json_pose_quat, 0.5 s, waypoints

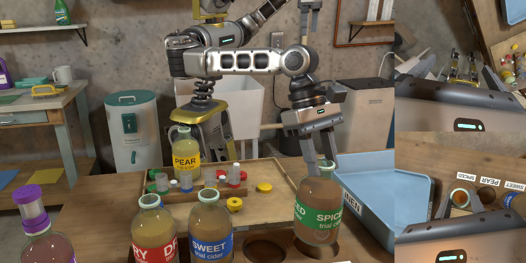R 609 -499 230, 35 -17 -92, -45 -90 0, 40. L 384 127 427, 0 0 -100, 0 -100 0, 110. Base. Camera 717 -1050 529, -55 74 -38, 82 57 -5
{"right": {"position": [0.609, -0.499, 0.230], "rotation": [0.045, 0.954, -0.224, 0.193], "gripper": 0.040}, "left": {"position": [0.384, 0.127, 0.427], "rotation": [0.001, -1.000, 0.000, 0.001], "gripper": 0.110}, "base": [0.000, 0.000, 0.000]}

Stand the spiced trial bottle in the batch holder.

{"right": {"position": [0.612, -0.499, 0.221], "rotation": [0.046, 0.953, -0.225, 0.196], "gripper": 0.025}, "left": {"position": [0.383, 0.128, 0.427], "rotation": [0.000, -1.000, 0.000, 0.000]}}
